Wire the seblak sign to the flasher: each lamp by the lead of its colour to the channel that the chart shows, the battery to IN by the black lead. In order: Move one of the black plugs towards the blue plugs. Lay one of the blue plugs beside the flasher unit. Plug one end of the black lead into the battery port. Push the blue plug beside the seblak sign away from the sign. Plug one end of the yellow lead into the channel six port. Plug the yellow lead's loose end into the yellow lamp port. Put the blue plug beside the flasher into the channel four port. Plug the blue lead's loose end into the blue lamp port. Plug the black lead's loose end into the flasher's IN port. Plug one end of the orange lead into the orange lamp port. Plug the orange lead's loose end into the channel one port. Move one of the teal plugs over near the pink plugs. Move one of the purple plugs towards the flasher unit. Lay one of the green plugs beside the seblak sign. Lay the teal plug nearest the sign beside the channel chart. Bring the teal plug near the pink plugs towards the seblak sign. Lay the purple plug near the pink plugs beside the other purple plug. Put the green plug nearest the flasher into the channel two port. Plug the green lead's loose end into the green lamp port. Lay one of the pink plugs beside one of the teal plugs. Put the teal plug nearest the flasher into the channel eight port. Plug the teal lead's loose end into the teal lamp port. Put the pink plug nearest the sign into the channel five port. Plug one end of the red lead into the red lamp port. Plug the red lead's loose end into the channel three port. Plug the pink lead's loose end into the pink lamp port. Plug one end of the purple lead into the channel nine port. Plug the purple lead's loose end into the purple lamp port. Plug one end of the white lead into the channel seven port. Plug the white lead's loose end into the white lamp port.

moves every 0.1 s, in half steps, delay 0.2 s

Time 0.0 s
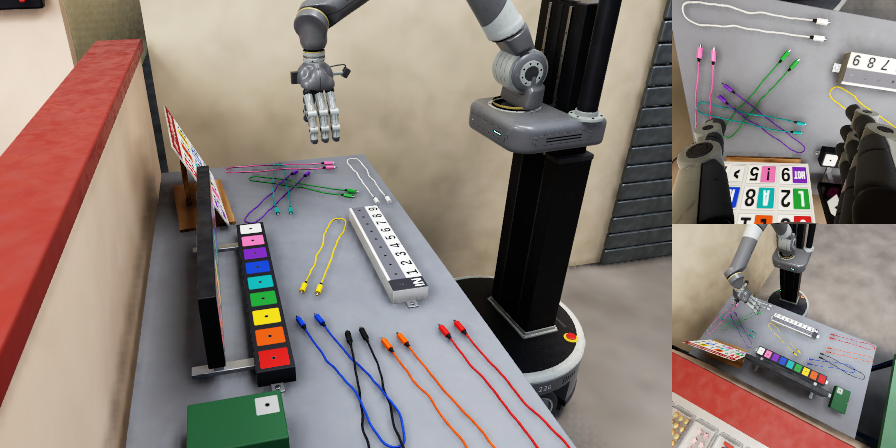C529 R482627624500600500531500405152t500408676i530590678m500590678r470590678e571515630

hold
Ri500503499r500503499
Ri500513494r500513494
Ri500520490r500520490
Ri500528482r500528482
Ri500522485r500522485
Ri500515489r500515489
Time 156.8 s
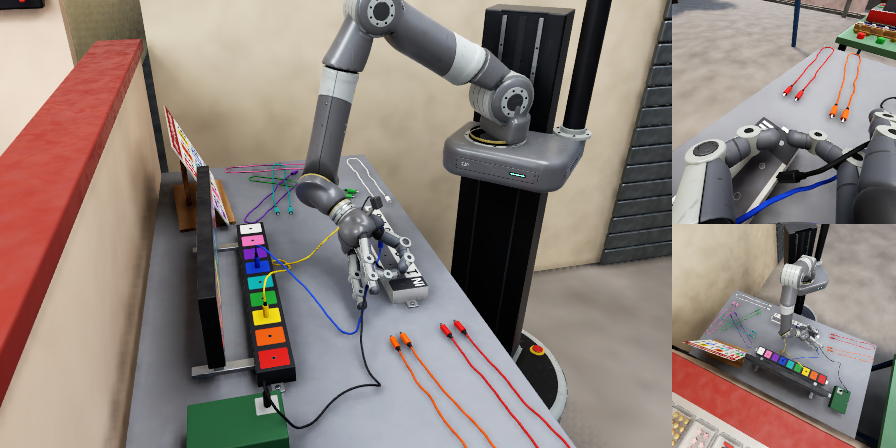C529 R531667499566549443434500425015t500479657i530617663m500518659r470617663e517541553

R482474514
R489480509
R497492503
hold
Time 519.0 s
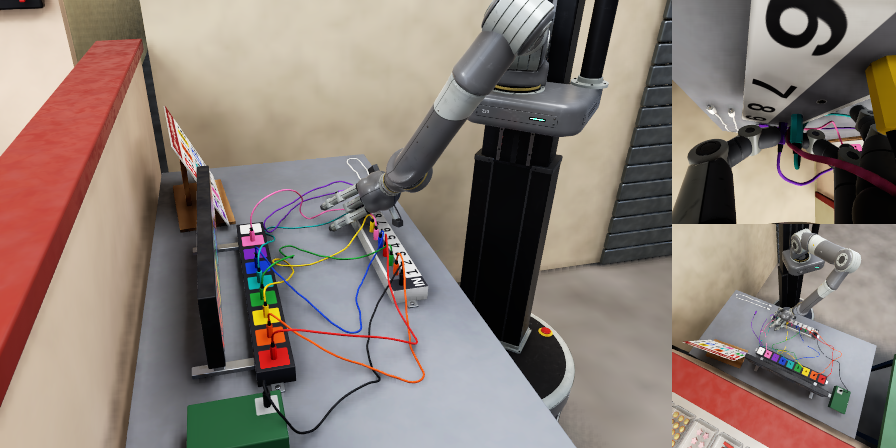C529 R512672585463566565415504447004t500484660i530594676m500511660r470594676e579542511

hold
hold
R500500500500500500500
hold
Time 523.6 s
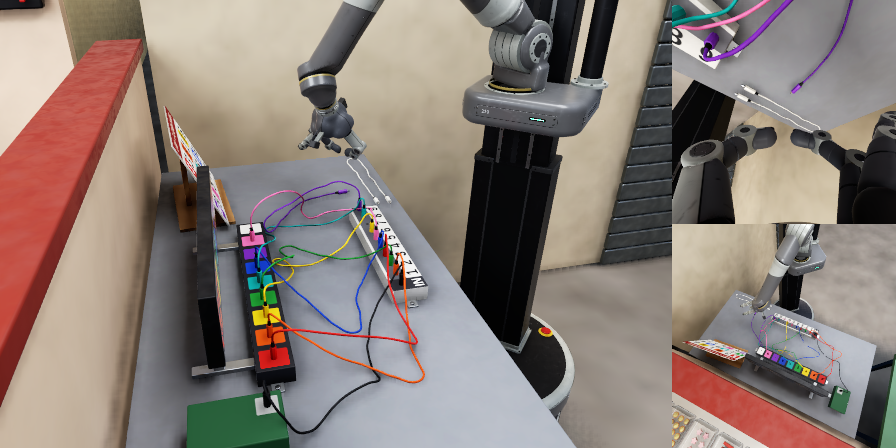C529 R500645617529585543425492566016t500479658i530623659m500518660r470625657e539510567

R478572549511552491500
R482582543511544491500
R488578532508532494500
R493564518505518498500
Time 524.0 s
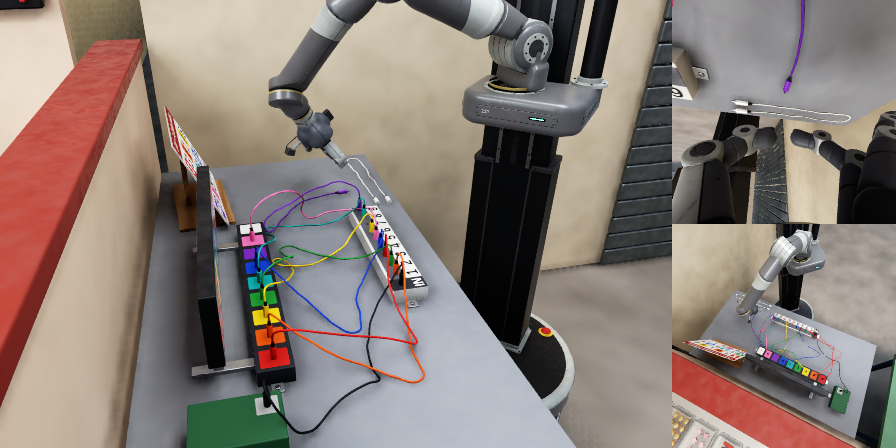C529 R496660628551579532458491590016t500479658i530623659m500518660r470625657e522533576

R497542508503508501500
R499524503501502502500
R500510500
hold
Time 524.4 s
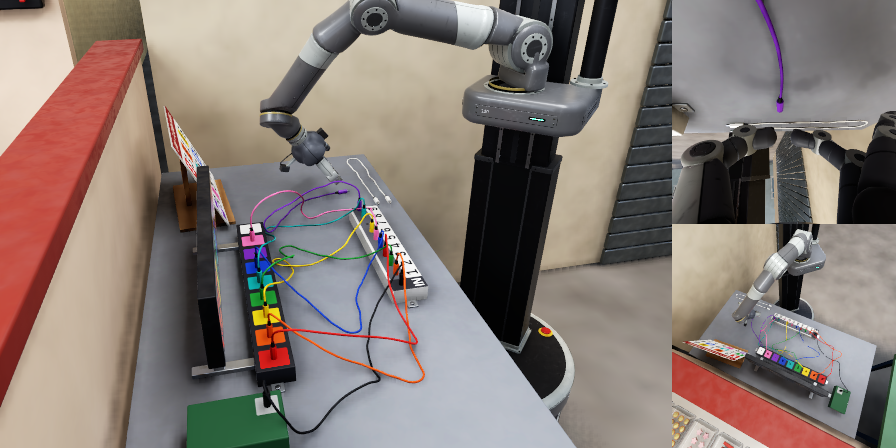C529 R495670630556578530466489593016t500479658i530623659m500518660r470625657e517545579

hold
hold
R512518503
R523536507
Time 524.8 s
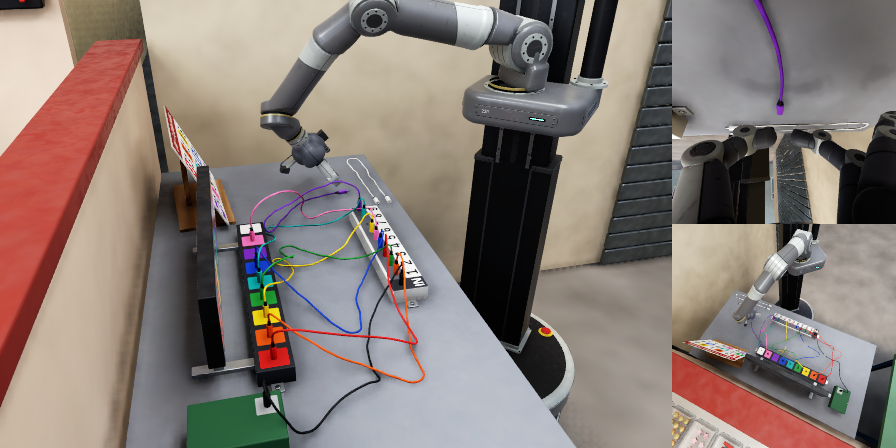C529 R495670630555578530466489593016t500479658i530623659m500518660r470625657e517544579

R523542507
R518540505499500503500
R512532503
R505522502
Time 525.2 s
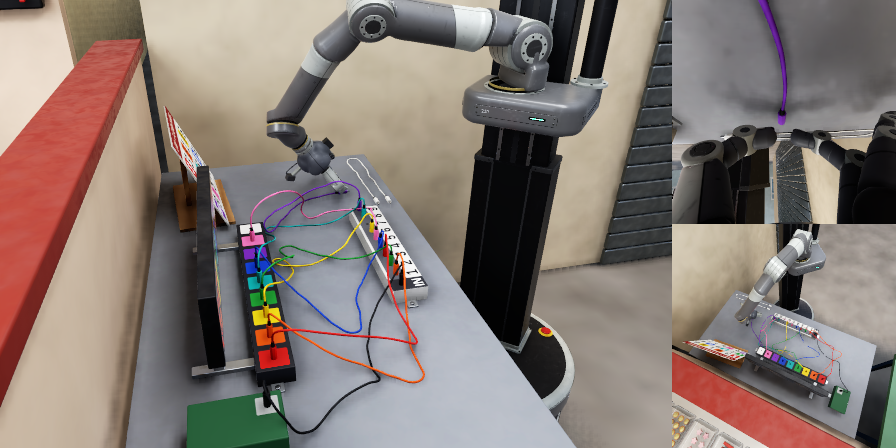C529 R499679631555578529466489593016t500479658i530623659m500518660r470625657e516549579

R500514500
R497510499
hold
hold
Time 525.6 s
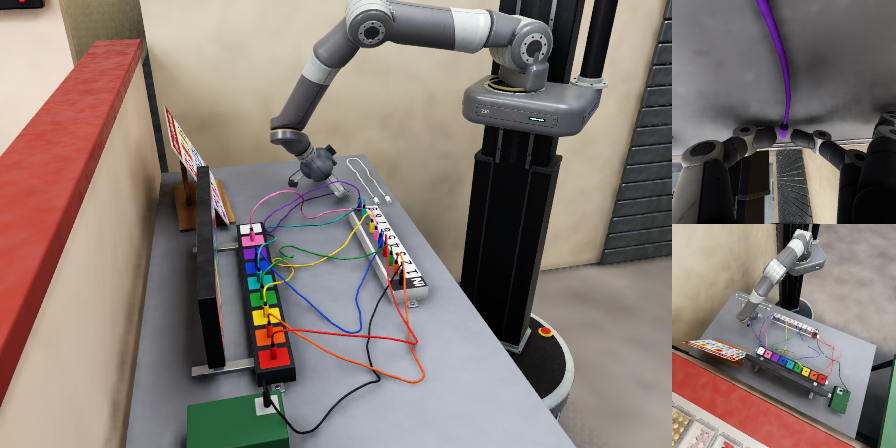C529 R500683632554579529466489593016t500479658i530623659m500518660r470625657e516551580

hold
Rt500505500i500502498m500495500
hold
Rt500505500m500495500
Rt500504500m500495500
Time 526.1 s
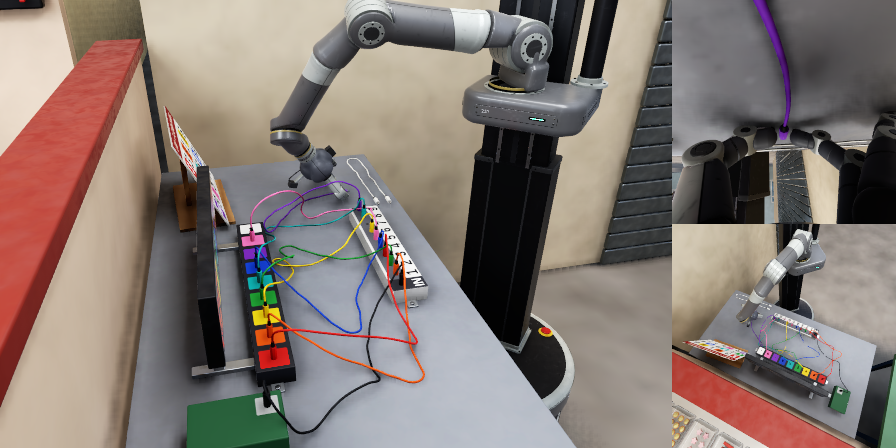C529 R500683632554579529466489593010t500482658i530622660m500515660r470625657e516551580

Rt500504500m500495500
Rt500504500m500495500
Rt500502497m500494496
Rt500509493i500499500m500482488r500496503
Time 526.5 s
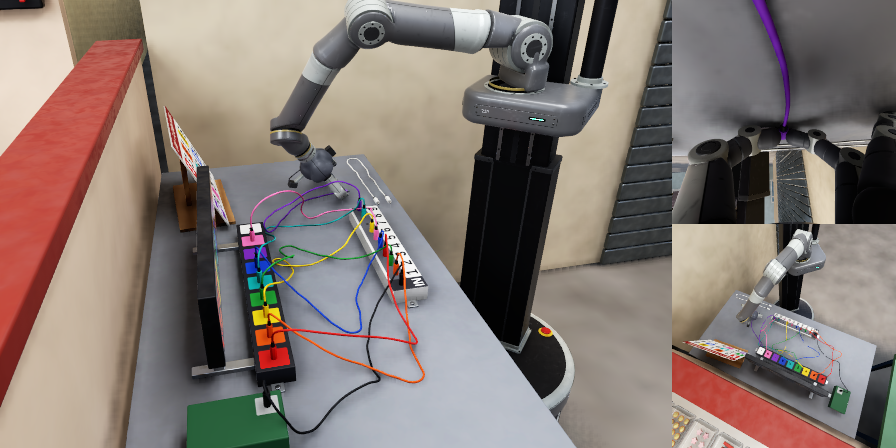C529 R500683632554579529466489593004t500485659i530622660m500512661r470625657e516551580

Rt500516488i500496503m500473479r500493506
Rt500519487i500493506m500471478r500492507
Rt500520487i500493506m500470477r500492506
R502502499i500493505m500469477r500492506
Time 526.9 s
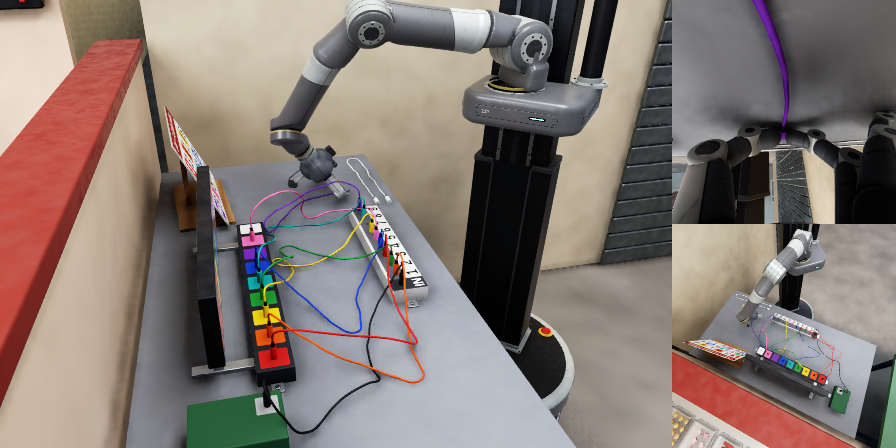C529 R500683632554579530466488593004t500484658i530617663m500512661r470619662e516551579

Ri500492506r500492506
Rt500520486r500492505
Rr500492505
Ri500494504r500496502
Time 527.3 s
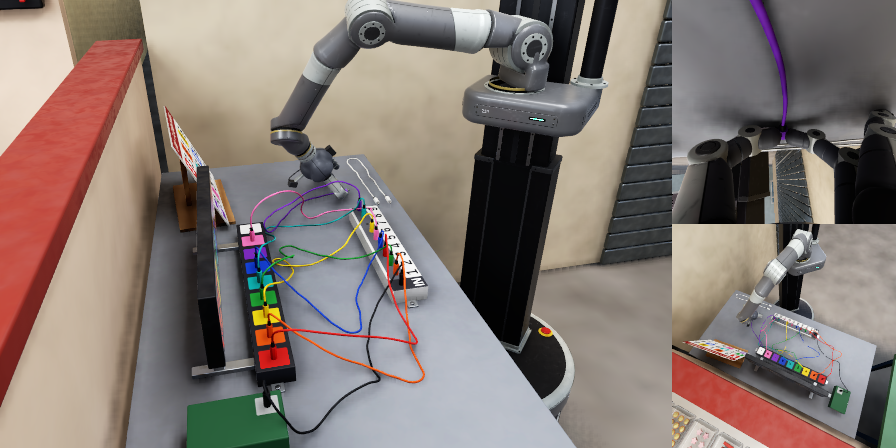C529 R500682632553579531466487593004t500484659i530614666m500512661r470610669e516551579

Rr500495503
Rr500495503
hold
R502498499i500492505
R502488499
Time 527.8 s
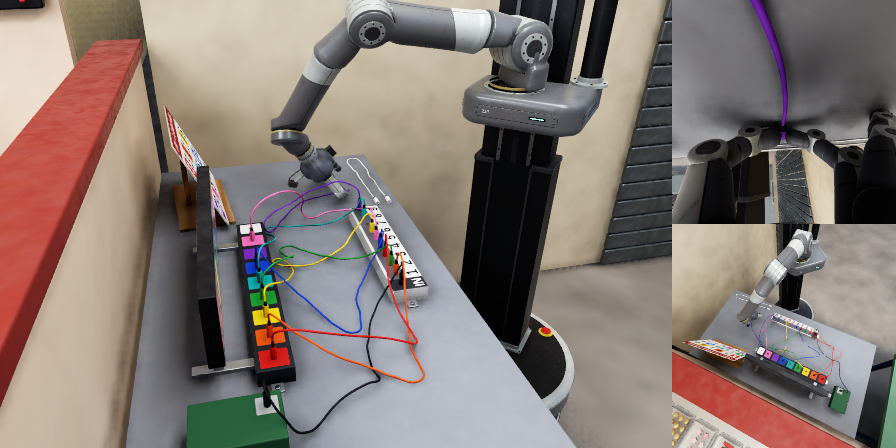C529 R500683632553579531466487593004t500484659i530614666m500512661r470602673e516551579

R502468499i500492505r500499500
R500446500i500492505
R500426500t500519487i500492504m500471479r500499500
R500412500t500516489i500493504m500476483r500496502
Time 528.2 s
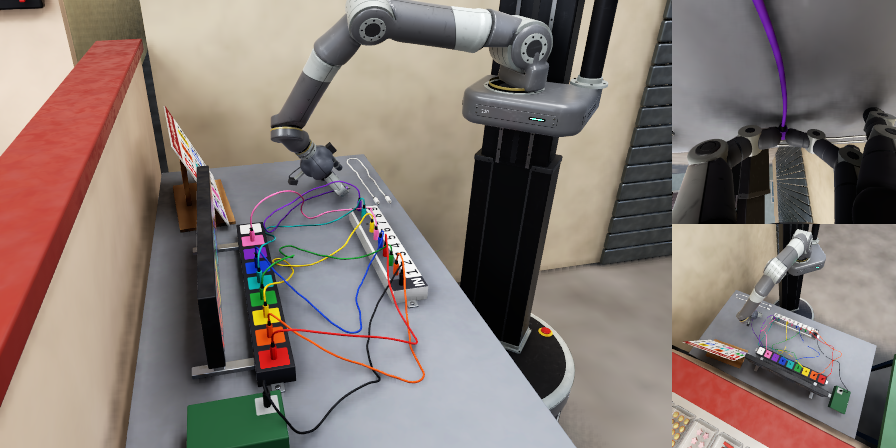C529 R500678632554579530466488593004t500484659i530607671m500512661r470600675e517545578

R498404496500502500500t500514491i500495503m500478486r500495502
R495400489502502504500t500516489i500495502m500476483e534422493
R488404473503504516500t500517488i500498501m500473481
R477410449503510531500t500519487m500471478
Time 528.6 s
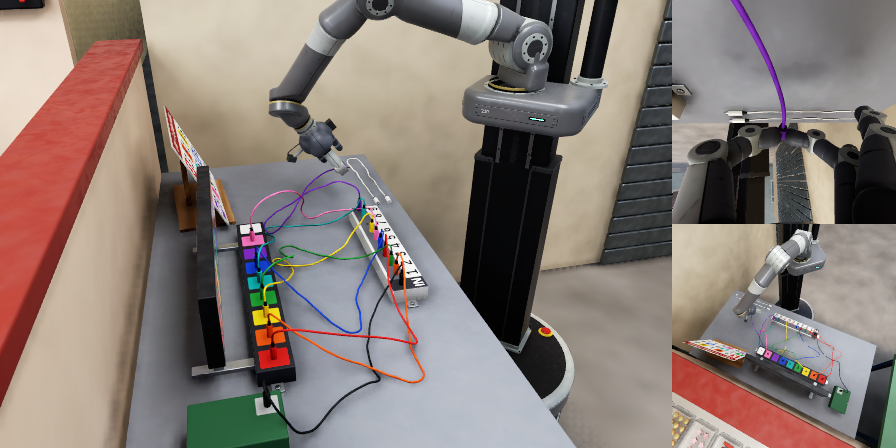C529 R499658631553580529467488594004t500484659i530599675m500512661r470596676e524528577

R467424421504516542500t500520486i500498500m500469477
R456444397503522551500i500499500
R449466385503526551500i500498500
R445484382501528546500
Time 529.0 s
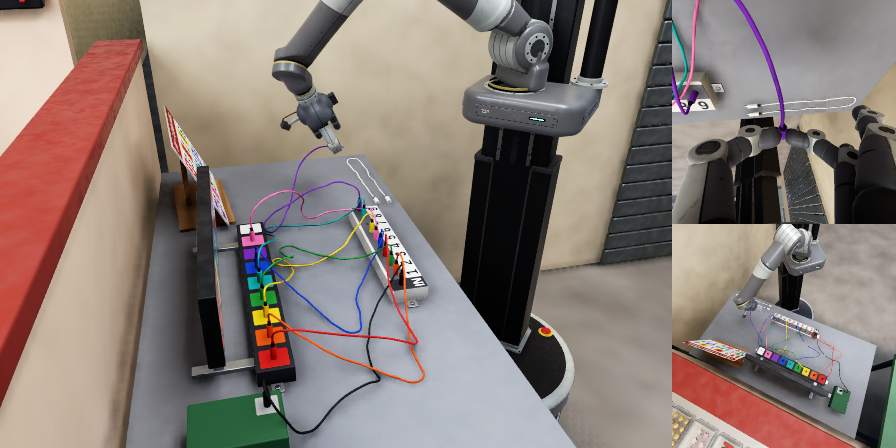C529 R493640617532591527480478596004t500484659i530596676m500512661r470594676e540508568

R444496380498528540500
R445500382501528537500
R444502380503530536500
R444502380505530535500
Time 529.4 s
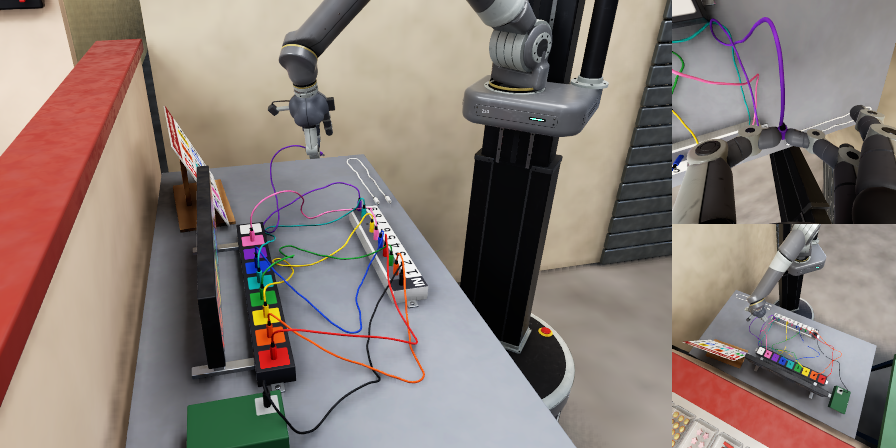C529 R480636591505597524510475596004t500484659i530595676m500511661r470594676e550506554

R444502380507528536500e541546410
R444502380510528542500e551564398
R449504385512526547500e565582390
R455506395514520551500e573596393
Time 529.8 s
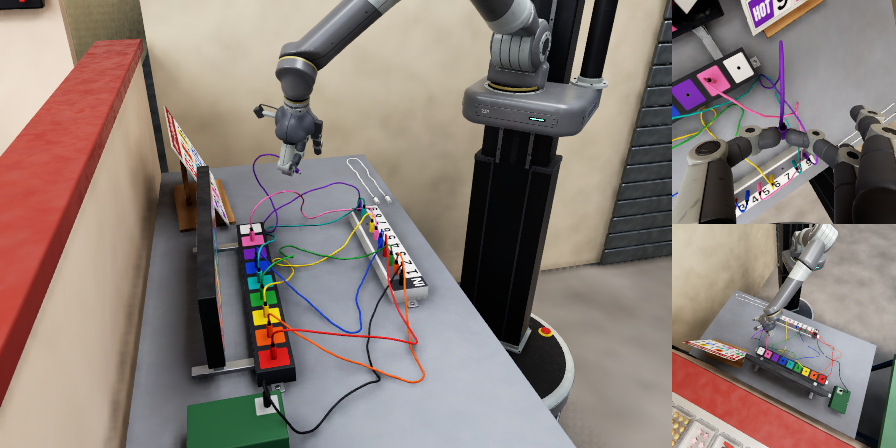C529 R467637564485594530538477590004t500484659i530595676m500511661r470594676e559517534

R458508407516518550500e571608405
R465518421512514547500
R471530434511508545500
R476542445512506541500
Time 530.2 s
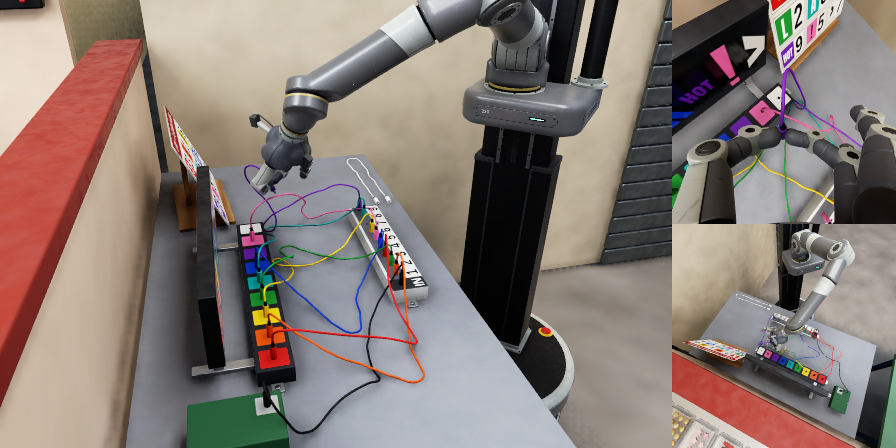C529 R456638542459580544559487579004t500484659i530595676m500511661r470594676e573540513

R482560460507504530500
R488578477505502520500
R492580493503500512500e509600496
R497574499e507588501
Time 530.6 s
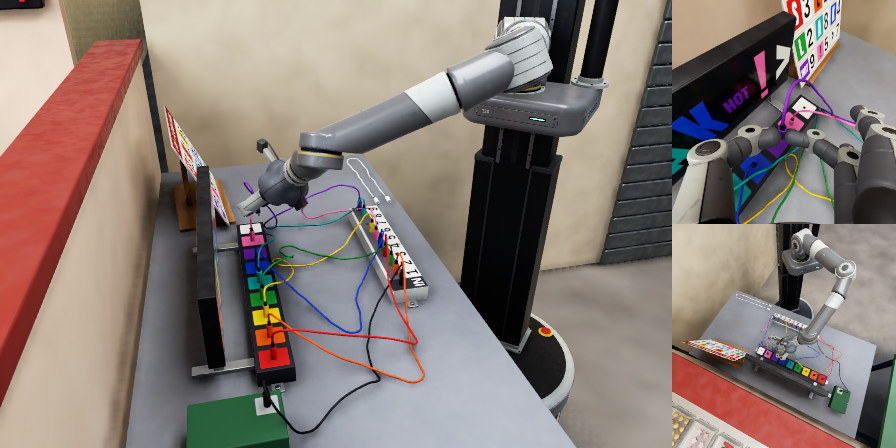C529 R451648531443564551565498576004t500484659i530595676m500511661r470594676e581567506

R501554502
R502534504t500519486i500499501m500471478
R498514501
Rt500517489i500498501m500474482r500498501
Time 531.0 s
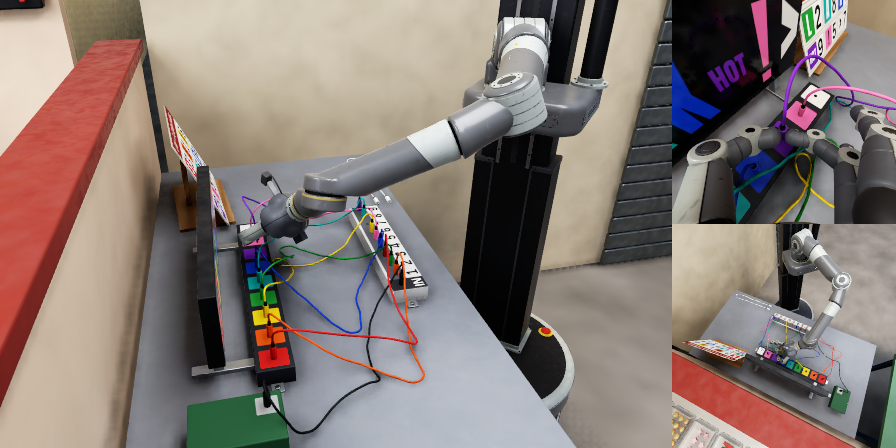C529 R450663530441562552565500576004t500484659i530595676m500511661r470594676e581581506

Rt500514491i500494502m500479486r500495502
Rt500510493i500495502m500484490
R501500502i500499501r500498500
R495506504495500498500i500502499r500502499
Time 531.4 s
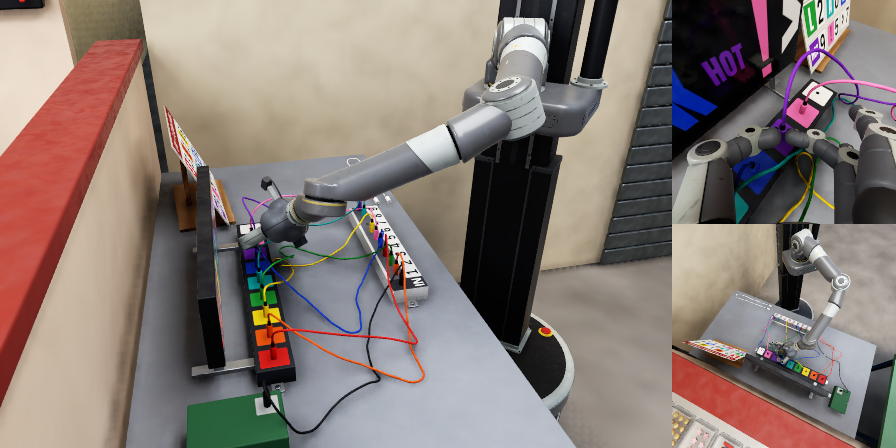C529 R450664530441562551565500576004t500484659i530591677m500511661r470592678e581581506

R490514507489500496500
R489516509489500494500i500503499r500503499
R490516507489500496500
R495516504
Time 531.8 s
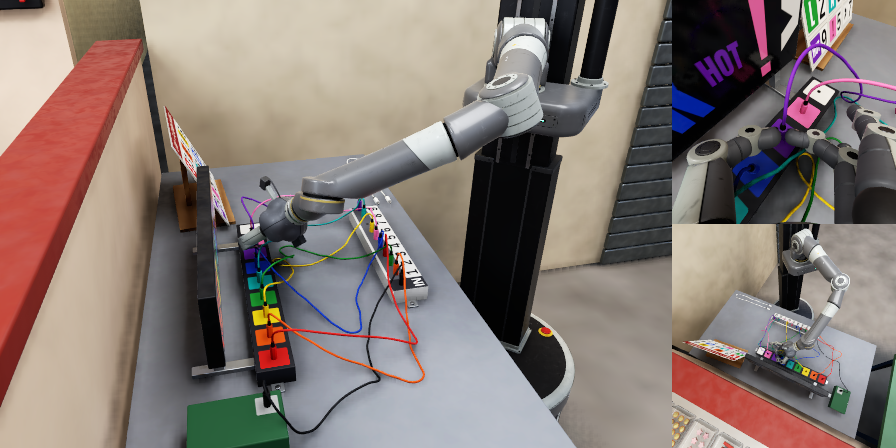C529 R449666531442566548565502576004t500484659i530592677m500511661r470592677e577578507

R498512501
R500512500
R500512500
Rt500512493m500482489r500501499
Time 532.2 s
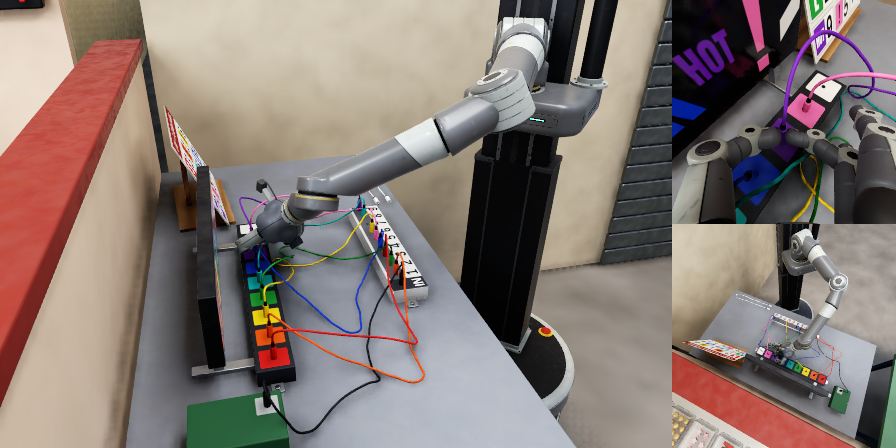C529 R448669532443568546565504575004t500484659i530594677m500511661r470593677e576579508

Rt500514492i500500499m500479487
Rt500516490m500476484
Rt500517489m500474482r500501500
Rt500520486i500501500m500470477
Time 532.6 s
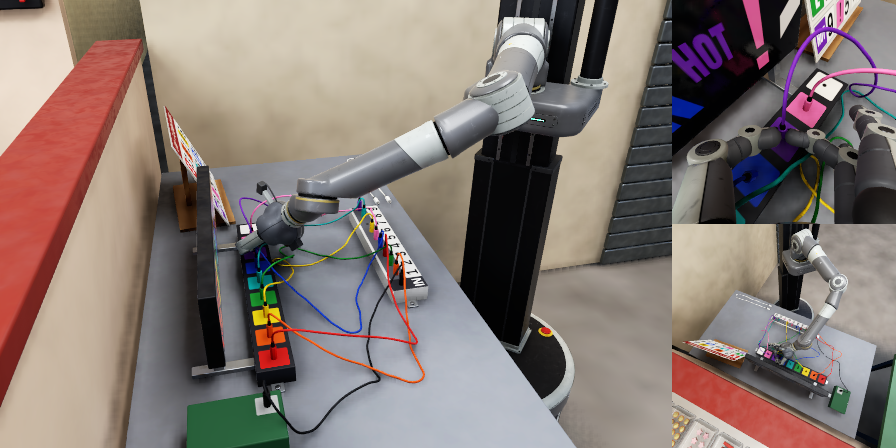C529 R448670532443568546565504576004t500484659i530594677m500511661r470594676e576579508

Rt500521486m500469476
R502504499
R503506497
R503506497499500498500
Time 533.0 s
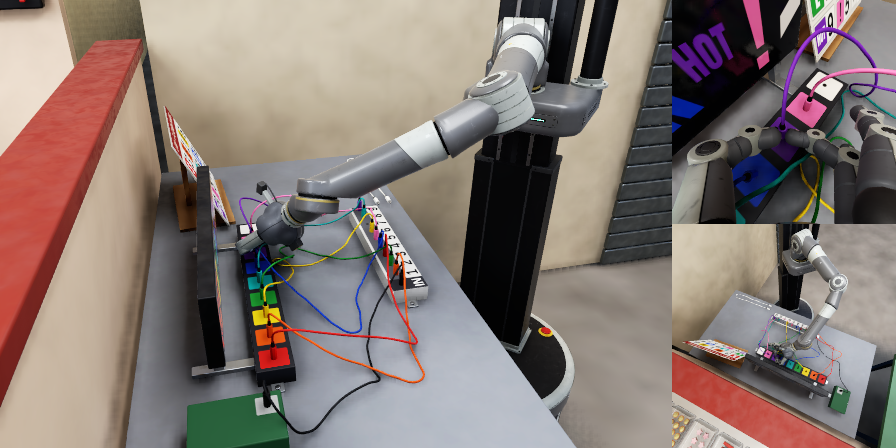C529 R448670532443568546565504576004t500484659i530595676m500512661r470595676e576579508

R504512498
R504518498
R504522498
R504524498
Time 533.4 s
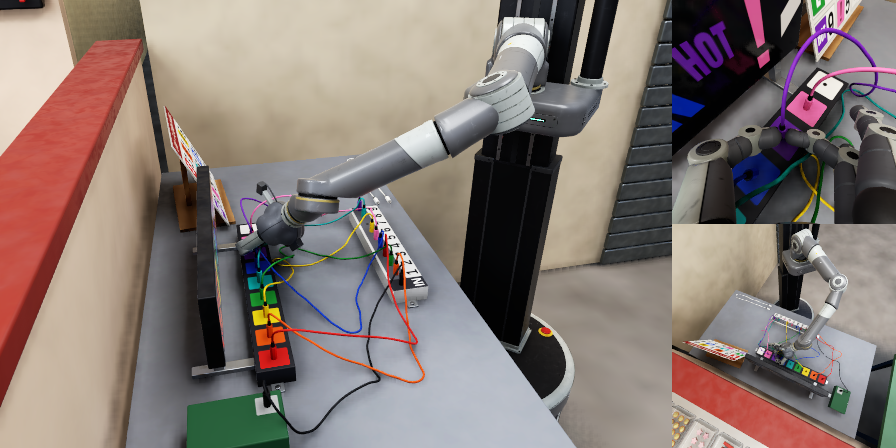C529 R448670532443568546565504576004t500484659i530595676m500512661r470595676e576579508

R502522499
hold
hold
R500512500
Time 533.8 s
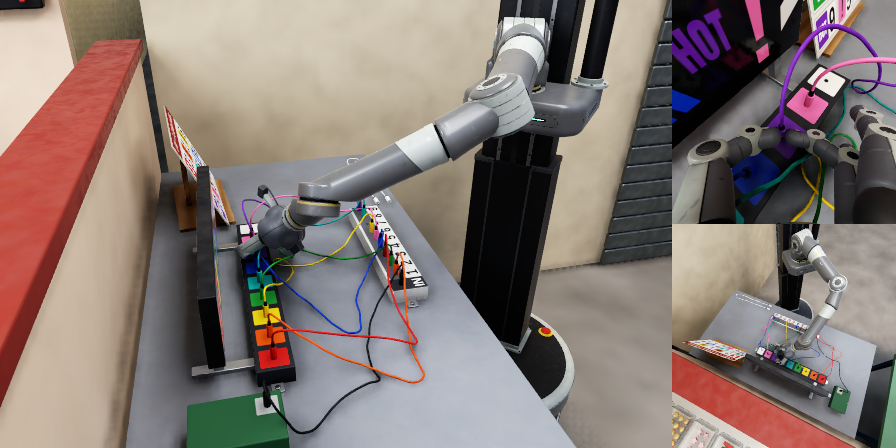C529 R449672531443568545565504576004t500484659i530595676m500511660r470595676e576580508

hold
hold
R497502499500500500500
hold
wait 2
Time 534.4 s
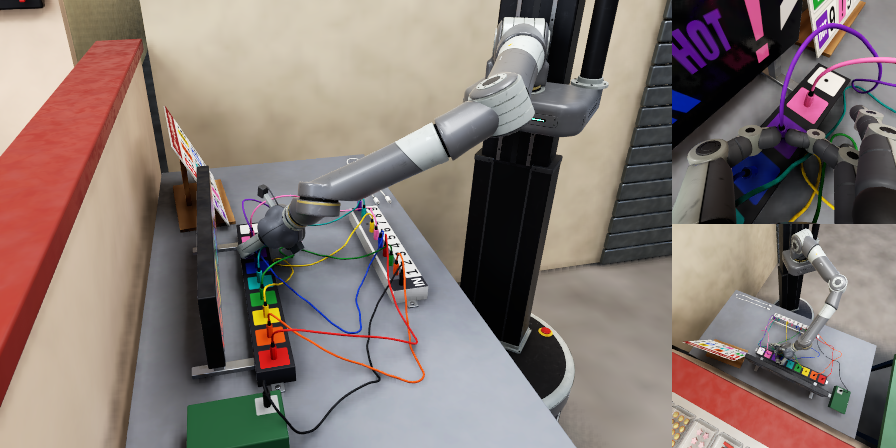C529 R448672531443568545565505576004t500484660i530595676m500511660r470595676e576580508

R500500500500500500500
hold
hold
hold
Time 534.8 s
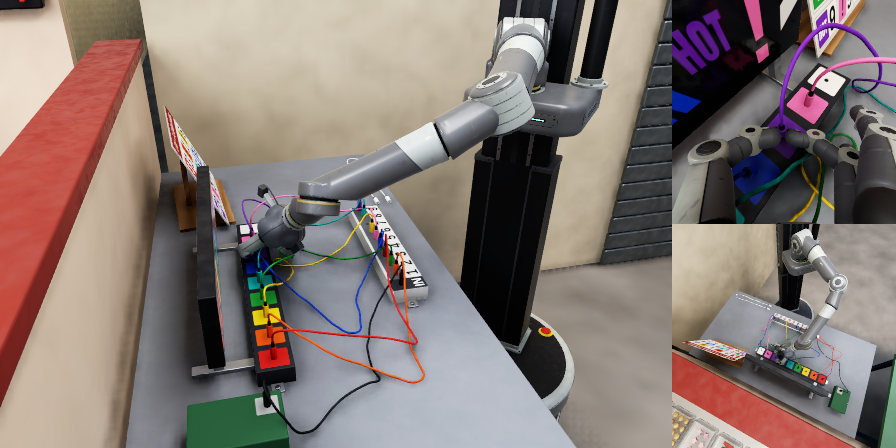C529 R449672531443569545565505576004t500484660i530595676m500511661r470595676e576579508

Rt500521485m500469477
Rt500516489i500508496m500477484r500508496
Rt500504495i500519490m500493494r500520489
Rt500496499i500523486m500506499r500520488
Rt500494499i500520486m500508500r500516490
Rt500494499i500512490m500509500r500515489
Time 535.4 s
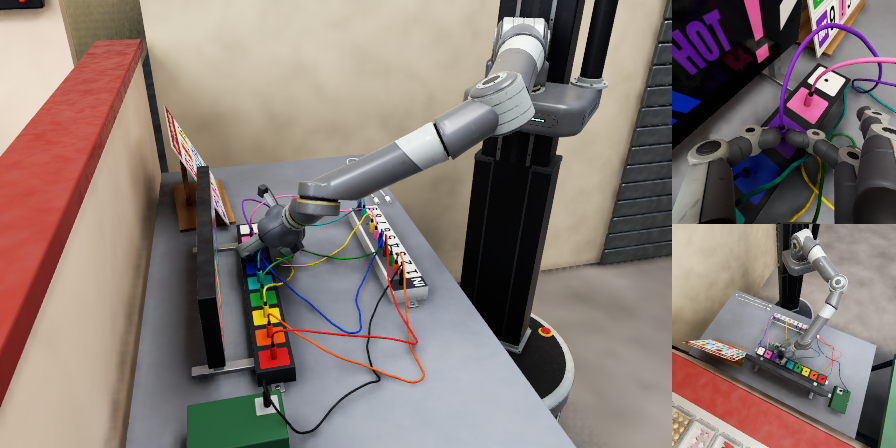C529 R448672531443569545565505576005t500484659i530612668m500512660r470610668e576579508

Rt500495499i500510492m500505501
Rt500497499i500509492m500501500
Ri500505496
Ri500502498
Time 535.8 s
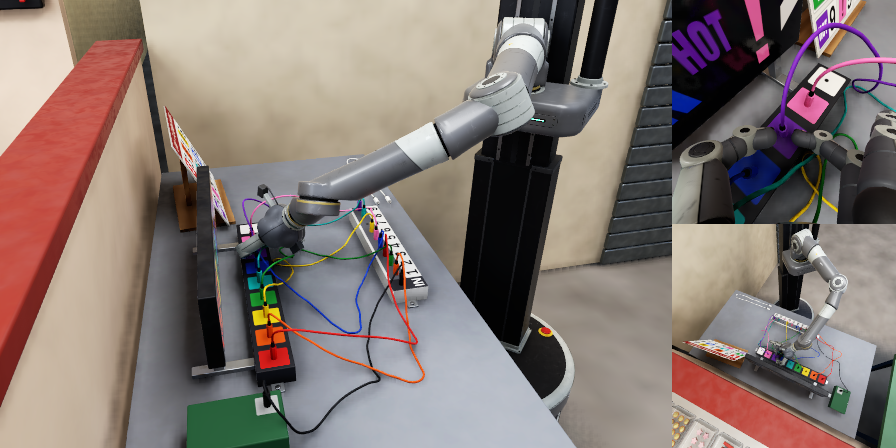C529 R448672531443568545565505576018t500478657i530623659m500519660r470624658e576580508

hold
R500504500
R504502498502500499500t500501500i500502498
R508486494i500503497
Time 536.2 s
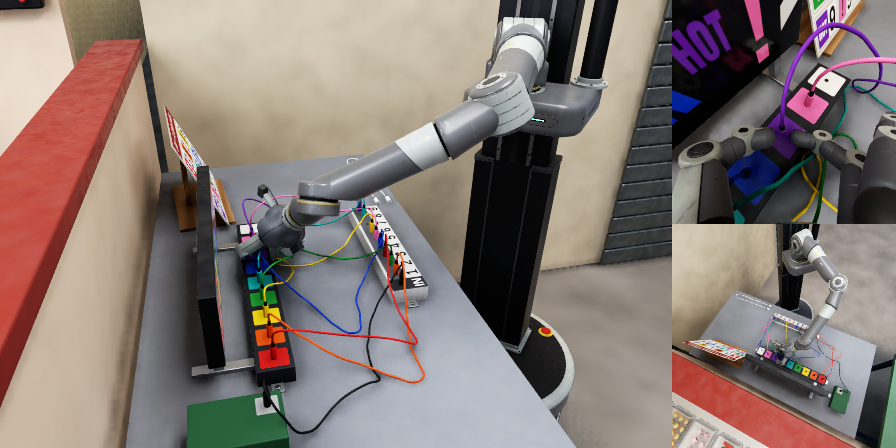C529 R448672531443568545565505576018t500477657i530622659m500519660r470624657e576580508

R513466490
R517450488t500501501
R517444488t500501501
R511436491i500504496
